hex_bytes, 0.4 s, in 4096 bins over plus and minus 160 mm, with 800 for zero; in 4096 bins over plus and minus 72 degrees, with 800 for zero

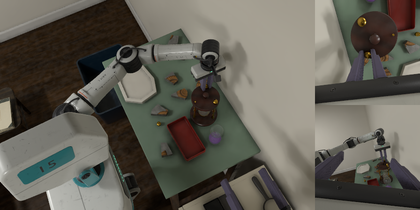R 177 922 211, -36 7 93, 87 38 31, 128. L 112 1185 668, 0 100 0, -91 0 -41, 19. Base. Camera 1370, -7 89 44, 100 8 0

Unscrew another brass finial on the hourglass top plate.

8008008008008008000008018087FE7FA8032BFFFF800800800
